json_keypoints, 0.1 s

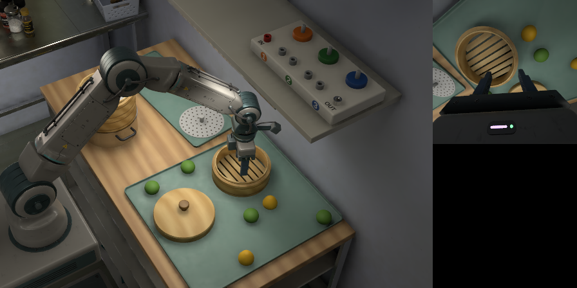R 636 -103 120, 0 1 -100, -39 -92 -1, 58. Base. Camera -55 -1014 1442, 37 56 -74, 85 -53 2
{"arm": {"points": [635.3, -104.0, 239.5, 651.1, -66.8, 119.9, 620.4, -138.8, 119.1]}, "base": [0.0, 0.0, 0.000]}

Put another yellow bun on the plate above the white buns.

{"arm": {"points": [656.5, -155.1, 219.6, 677.6, -120.6, 100.0, 636.4, -187.2, 99.2]}}
